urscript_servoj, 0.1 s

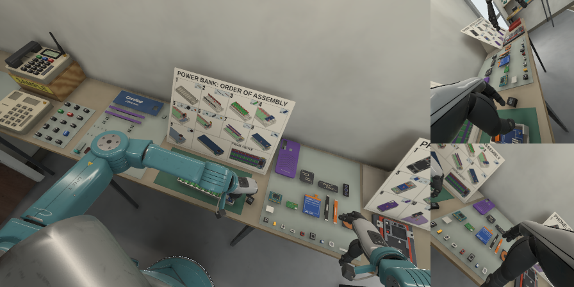R joints 8 59 36 130 67 -100 19, 400 -430 1007, 0 0 -100, 100 0 0, 96, tips 15 -12 123, 21 106 124, 4 106 125. L joints 91 4 -89 95 58 -62 40, 453 -140 909, 0 0 -100, -56 83 0, 20, tips 15 -22 124, 15 -71 126, 7 -43 74. Torso joints 252. Base. Camera 202 -95 1620, 50 13 -86, 33 -94 5
servoj([0.1409, 1.0337, 0.6336, 2.2638, 1.1776, -1.7382, 0.3264]) # right
rq_move(0) # right
set_thumb([0.015, -0.012, 0.123]) # right
set_index([0.021, 0.106, 0.124]) # right
set_middle([0.004, 0.106, 0.125]) # right
servoj([1.5808, 0.0714, -1.5464, 1.6575, 1.0074, -1.0796, 0.7064]) # left
rq_move(202) # left
set_thumb([0.015, -0.022, 0.124]) # left
set_index([0.015, -0.071, 0.126]) # left
set_middle([0.007, -0.043, 0.074]) # left
set_torso([0.252])
set_base([0.000, 0.000, 0.0000])

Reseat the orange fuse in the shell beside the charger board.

servoj([1.5812, 0.1540, -1.5210, 1.6311, 1.2894, -0.9697, 0.2022]) # left
rq_move(201) # left
set_thumb([0.015, -0.023, 0.124]) # left
set_base([0.000, 0.000, -0.0001])
